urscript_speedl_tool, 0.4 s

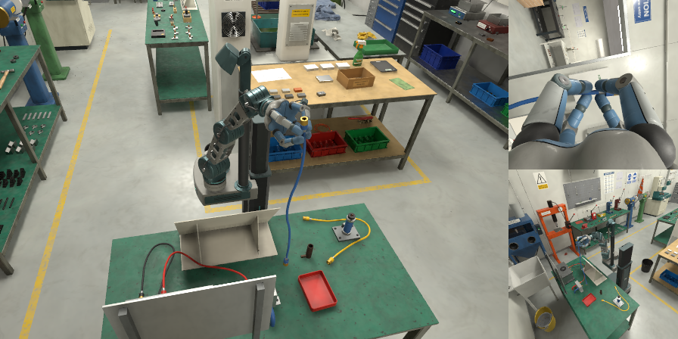R 149 516 747, 45 -12 -88, -76 -57 -31, 13, tips 0 -15 154, 17 0 156, 0 17 156, -17 0 156. Base. Camera 1271, 2 66 75, 100 -4 0

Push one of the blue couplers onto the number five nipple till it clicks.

speedl(in_tool([0.000, 0.000, 0.000, 0.00, 0.00, 0.00]), a=5)
rq_move(254)
set_thumb([0.000, 0.000, 0.000])
set_index([0.000, 0.000, 0.000])
set_middle([0.000, 0.000, 0.000])
set_ring([0.000, 0.000, 0.000])
set_base([0.000, 0.000, 0.000])
